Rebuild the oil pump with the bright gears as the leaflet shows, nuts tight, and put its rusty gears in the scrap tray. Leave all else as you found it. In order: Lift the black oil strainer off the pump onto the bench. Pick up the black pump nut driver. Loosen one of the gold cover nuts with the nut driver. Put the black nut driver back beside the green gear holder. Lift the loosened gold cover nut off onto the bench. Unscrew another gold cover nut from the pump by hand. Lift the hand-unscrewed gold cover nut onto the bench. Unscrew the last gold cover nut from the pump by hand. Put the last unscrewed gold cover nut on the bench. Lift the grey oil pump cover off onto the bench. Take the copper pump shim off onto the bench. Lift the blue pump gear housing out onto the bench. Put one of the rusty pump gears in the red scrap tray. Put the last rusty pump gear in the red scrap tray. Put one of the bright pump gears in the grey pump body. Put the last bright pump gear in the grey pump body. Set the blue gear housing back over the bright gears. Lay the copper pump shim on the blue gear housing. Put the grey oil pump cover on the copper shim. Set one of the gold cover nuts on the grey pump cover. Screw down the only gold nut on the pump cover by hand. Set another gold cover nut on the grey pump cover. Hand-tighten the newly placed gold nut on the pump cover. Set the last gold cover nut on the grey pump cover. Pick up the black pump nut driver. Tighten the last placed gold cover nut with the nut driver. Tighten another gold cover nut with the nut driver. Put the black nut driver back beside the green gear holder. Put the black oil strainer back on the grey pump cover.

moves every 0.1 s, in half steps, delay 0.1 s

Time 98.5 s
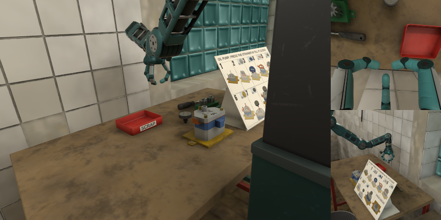C520 R487552478500600500404500473029t500477637i520511636m480511636e501505416

hold
hold
hold
B494500500
B483500500
R501498497 B469500500
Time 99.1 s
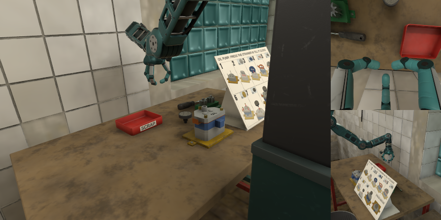C520 R488552478500600500404500473029t500477637i520511636m480511636e503505414

B457500500
B447500500
B440500500
B434500501
B432500501
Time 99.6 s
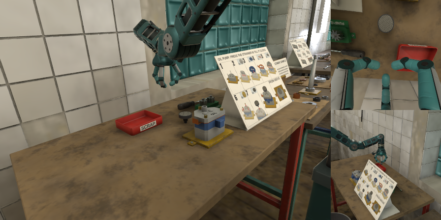C520 R502551456500600500404500473029t500477637i520511636m480511636e518505392

B432500501
B434500500
B439500500
B447500500
B457500500
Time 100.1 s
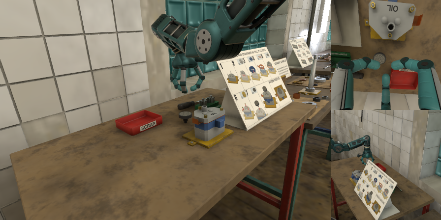C520 R521551429500600500404500473029t500477637i520511636m480511636e536505365

B468500500
B481500500
hold
hold
hold
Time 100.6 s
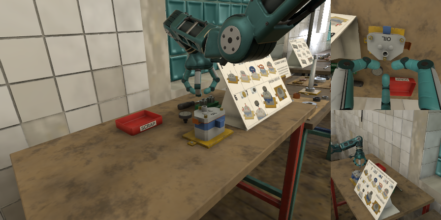C520 R527551419500600500404500473029t500477637i520511636m480511636e541505358

hold
hold
hold
R503508498
R502520499
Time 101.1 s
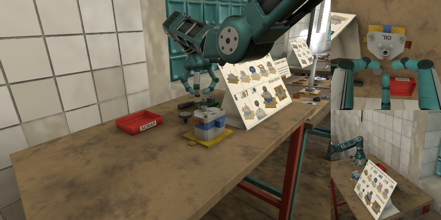C520 R527551419500600500404500473029t500477637i520511636m480511636e541505358

R500528500
R500528500
R500522500
R502514499
R500506500
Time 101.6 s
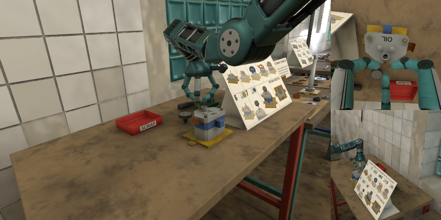C520 R527558419500600500404500473029t500477637i520511636m480511636e542506357

R500506500
hold
hold
hold
R503508501
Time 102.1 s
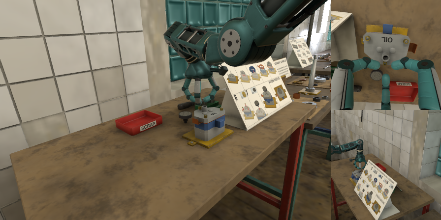C520 R527559420500600500404500473029t500477637i520511636m480511636e542507357

R504518502
R504526502
R501526502
R500520500
R500514500
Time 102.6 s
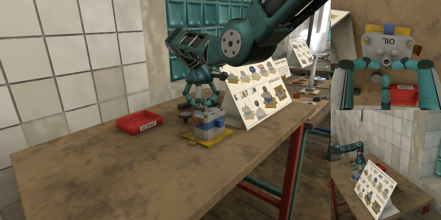C520 R528564420500600500404500473029t500477637i520511636m480511636e542507357

R500508500
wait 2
Rt500503499i498499500m502499500
Rt500505499i496498500m504498500
Rt500505500
Rt500504500i496498500m504498500
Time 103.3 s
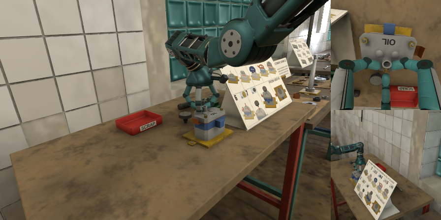C520 R528565420500600500404500473023t500480636i517510636m483510636e542507357

Rt500503500i496498500m504498500
Rt500503500i496498500m504498500
Rt500504500i501500500m504498500
Rt500504500i501501500m504498500
Rt500504500m504498500
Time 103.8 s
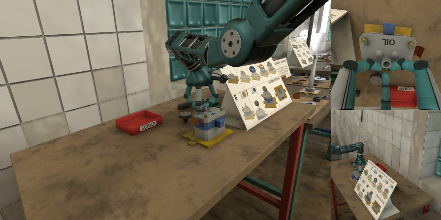C520 R528565420500600500404500473013t500486636i515508637m488507636e542507357

Rt500504500m504498500
Rt500504500m499500500
Rt500500499i497498498m502499498
Rt500503497i493496496m507496495
Rt500505496i490495494m510494493
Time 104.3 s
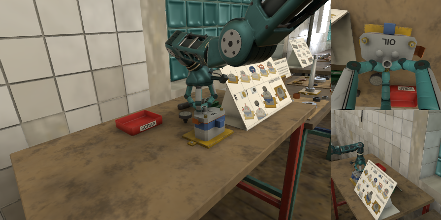C520 R528565420500600500404500473010t500489636i515509636m489506636e542507357

Rt500504497i494497496m508496495
Rt500504497m507496495
Rt500505496i496498498m508495494
Rt500506496i495497497m509495493
hold
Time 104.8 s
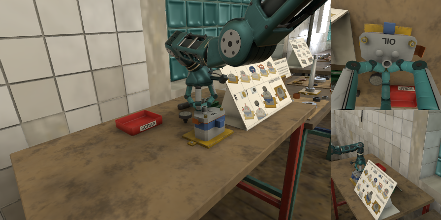C520 R528565420500600500404500473006t500489635i511506634m491505636e542507357

hold
R501498497m509494493
R501496497
R502494496
hold
R502496499
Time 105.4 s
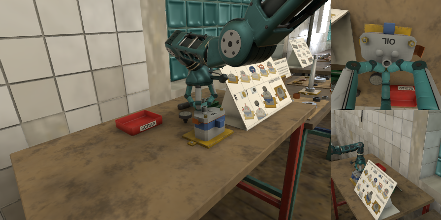C520 R528564420500600500404500473005t500490635i511506634m491505636e542507357

Ri496498497m509494492
Rm509493492
Rm509493492
R501496497i496498498m508493493
R501484497m508493493
R494472495500496500500t500506495m508493492
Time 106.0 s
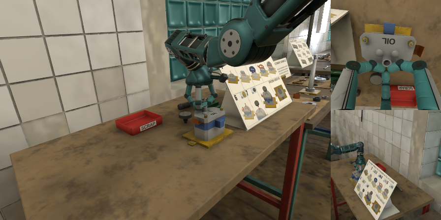C520 R528564420500600500404500473005t500490635i511506635m491505636e542507357

R475472488500484500500m508493492
R452484479501470502500t500504497i499499500m505495495
R437500475500456500500m505494495
R433512473500448500500m505494495
R437518475500442500500m505494495
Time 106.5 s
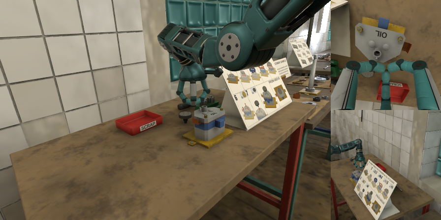C520 R518560416500600500413500451006t500490635i512507635m491505635e538509352

R445520477500442500500m505494495
R452518482501442502500m505494495
R456520482501442502500m505494495
R456522482501442502500i498499499m506494495
R457524483500442500500i497498498m507493494
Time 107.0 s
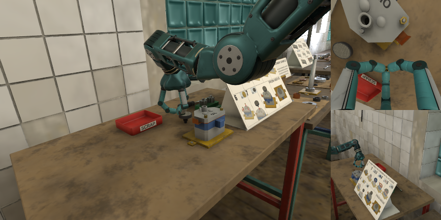C520 R505565410500600500448500414006t500490635i512507635m491505635e537515344

R455526484500442500500i499499499m505494495
R457532483500442500500i498498499m506493494
R458540480499444503500t500505496i497498498m507493493
R459548482499448503500t500506495i495497497m508492492
R467554486501458502500m508492492
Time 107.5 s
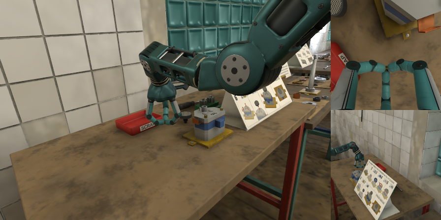C520 R493574406500600500497500400006t500490635i512507635m492505635e537517340

R473556489501468502500m508492493
R483550492501478502500i496497498m508492493
R491540497501488502500m508492493
R497526499500494500500t500505497i498498499m506493494
R500518500t500504497i500499500m505494494
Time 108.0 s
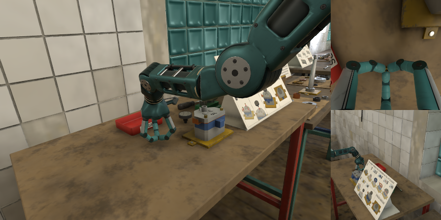C520 R488586404500600500519500402005t500490635i511507635m492505635e536517339

R500512500m505494494
R502512499501500502500m505494495
Rm505494495
Rm505494495
Rm505494495
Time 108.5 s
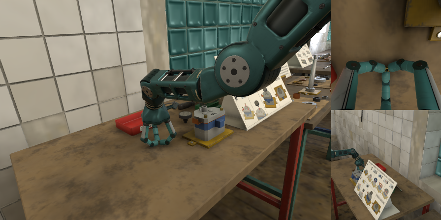C520 R488589404500600501520501402006t500490635i512507635m492505635e536517339

Rm505494495
Rt500503498m504495496
Rt500501499i499500500m501498499
Rt500499500i501500500m499500500
Rt500499500i501501500m499501500
Rt500498500i502501500m499501500
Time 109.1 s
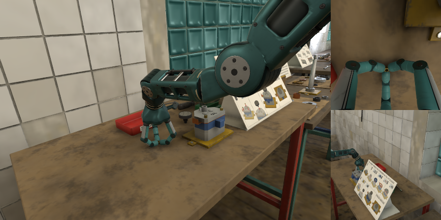C520 R488589404500600501520501402008t500488635i513507636m490506636e536517339

Rt500498500i503502500m498501500
Rt500493500i505503500m494504500
Rt500489501i508505501m490506501
Ri506503501
hold
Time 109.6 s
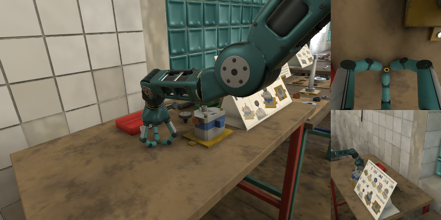C520 R488589404500600501520501402027t500478636i520512636m482510636e536517339

Rm496502500
hold
Rm498501500
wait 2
R500500500m501500500
R500490500e498488501
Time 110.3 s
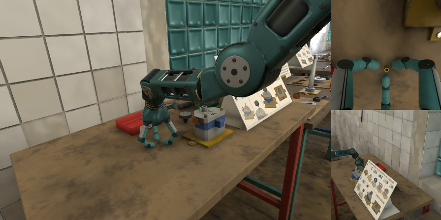C520 R488588404500600501520501402032t500476636i521512636m478512636e536517339

R500474500e498472501
R498456501e498458501
R500448500e500456500
R500446500e500456500
R502452499e500456500
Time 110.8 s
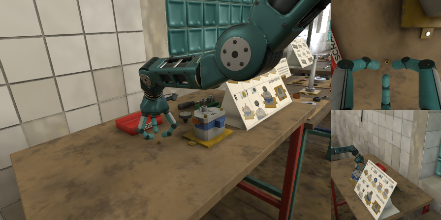C520 R488578404500600501520501402032t500476636i521512636m479512636e537508339

R500466500e498452504
R500484500
hold
hold
hold
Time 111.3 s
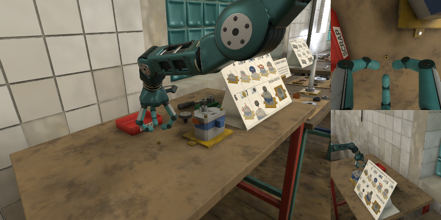C520 R488574404500600501520501402032t500476636i521512636m479512636e536502340

hold
R506484501500506500500t500502500i498499500m502499500
R514468503500512500500t500505500i496498500m504498500
R533456506500526500500t500501500i498499500m502499500
R550454510500538500500t500501499i497498498m503498498
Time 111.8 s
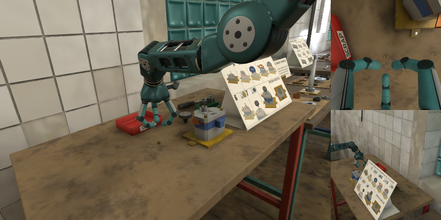C520 R491568405500600501511501401025t500479636i519511636m482511636e538503338

R562460513497550499500t500500501i498499500m501499500
R563468515497556499500t500501500i498499499m502499499
R559478513499560498500t500504498i494497497m505497497
R554484512499562498500t500501500i500500501m500500501
R550486510499562498500t500502500i498499500m501499500
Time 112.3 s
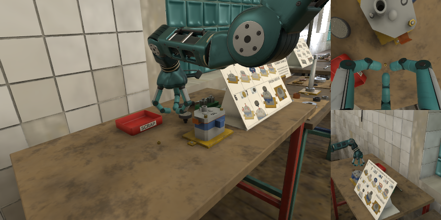C520 R507561408499600500463500407018t500481635i514508634m485508634e542504340

R548488511499560498500t500499501i502501502m498501502
R546490510500560500500t500500501
R546490510500560500500i502501501
R547492509499562498500
R548492511499562498500
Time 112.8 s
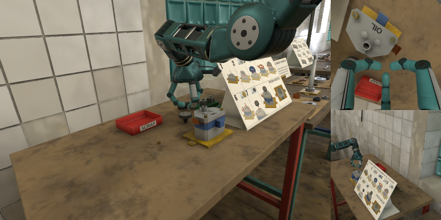C520 R519558410499600500420499440021t500481637i516509636m484509636e543502345

R548492511499560498500
R551492511499560498500m500500501
R556492511499560498500
R561494512500560500500
R562496513500554500500
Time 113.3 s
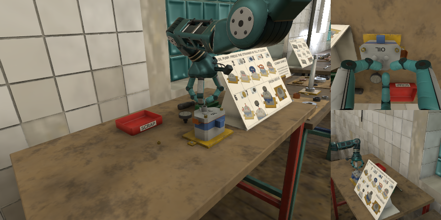C520 R532556413500600500401500490022t500481637i517510636m483510637e546498352

R565500514499548498500
R559508513499540498500
R548516511498530501500
R531520506500518500500
R512518504500508500500
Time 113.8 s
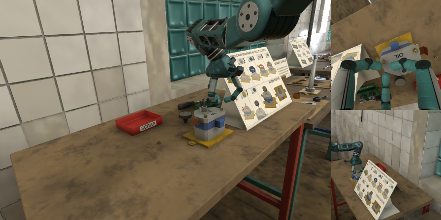C520 R546559416499600500402500521022t500481637i517510636m484510637e552495358

R503514501
hold
R499502498
R499502498
hold
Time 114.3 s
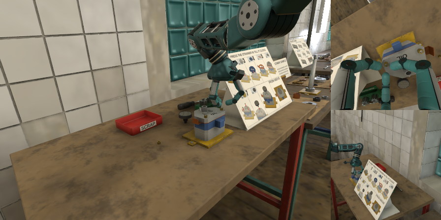C520 R546561416500600500403500522022t500481637i517510636m484510637e552495358

hold
hold
R500500500500510500500
R500502500500520500500
R500502500500530500500
R500502500500534500500
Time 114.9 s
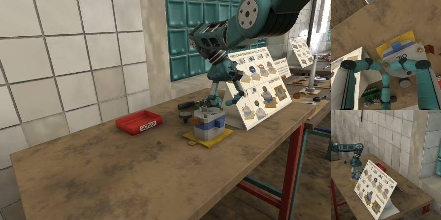C520 R546561416500600500405500531022t500481637i517510636m484510637e552493360

R500502500500536500500
R500504500500536500500
R500510500500528500500
R500518500500518500500
R500520500500508500500
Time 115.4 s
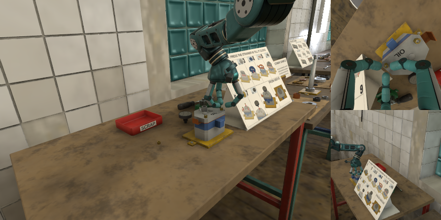C520 R546563416500600500418500557022t500481637i517510636m484509637e551487366

R498516501t500503500i498499500m503498500
Rt500505500i496498500m505497500
Rt500505500
Rt500504500i496498500m505497500
Rt500504500i496498500
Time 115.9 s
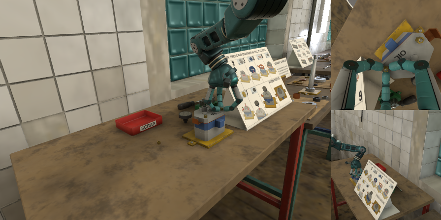C520 R546566416500600500419500558013t500486637i514508636m488507637e551485367

Rt500500499i499499499m502499498
Rt500502498i497498497m504498496
hold
R501500497t500503498i496498498m505497497
Rt500503498i496498498m506497497
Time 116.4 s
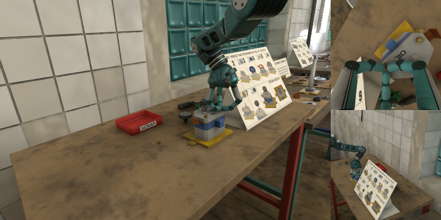C520 R546566416500600500419500558008t500488636i511506635m489506636e551485367

Rt500504498i495497498m507496496
Rt500504498i495497497m508495495
Rt500505497i494497496m509495494
R499500498500494500500t500505496i493496494m510494492
R500500500500456500500
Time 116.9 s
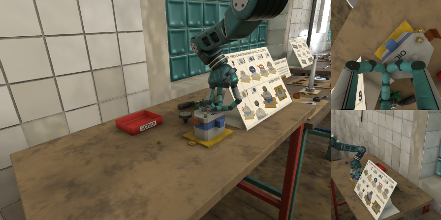C520 R546566416500600500419500558006t500489635i510506635m490506636e551485367

R500500500500412500500t500505497i493496495m509494493
R499500498500388500500
R499500498500384500500
R501500497502384499500
R501500497502392499500t500504497i495497496m507496495
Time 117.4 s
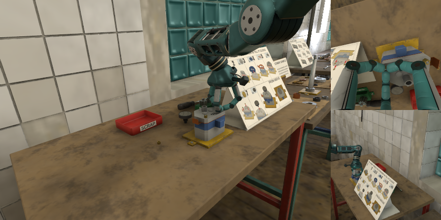C520 R546566416499600499402499482005t500489635i510506635m491505636e553502350

R501500497502428499500t500501499i498499499m502499498
R501500497502476499500t500499500i501500500m499500500
R499500498500538500500t500499500i501501500
R500502500501586502500t500498500i502501500m499501500
R498500501500610500500t500498499i503502500m499501499
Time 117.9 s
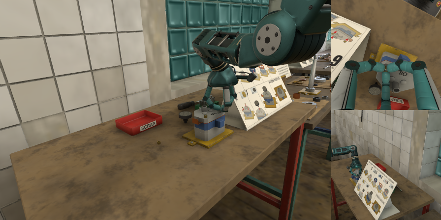C520 R546566416500600500408500460009t500487636i510506635m489506636e554503349

R500500500500614500500t500498499m498501499
R501498502499614498500t500498500i501501500m498501500
R503498501500608500500t500501502i500500502m501499501
R503498501500572500500t500504501i497498501m499501501
R503498501500528500500i497498501
